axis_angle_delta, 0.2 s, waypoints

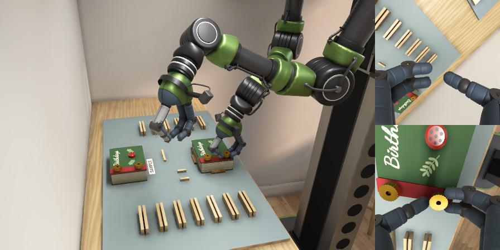R 390 31 881, 1 -1 -100, -97 -26 -1, 20, tips 0 -20 129, 12 18 130, -12 15 131. L 617 267 1112, 12 18 -98, 75 63 21, 16, tips 0 17 129, 12 -16 131, -12 -16 131. Base. Camera 727 867 1484, -21 -85 -48, -97 23 1

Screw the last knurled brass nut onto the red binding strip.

right position: 0.0 -0.1 0.0; rotation: 0.00 0.03 -1.00 22.0; gripper: 0.0; thumb: 0.0 1.1 -0.6; index: 0.0 -0.9 -0.4; middle: 0.0 -0.7 -0.4
left position: 0.0 0.0 0.0; gripper: 1.5; thumb: 0.0 -0.1 0.0; index: 0.0 0.0 0.0; middle: 0.0 0.0 0.0
base: 0.0 0.0 0.0
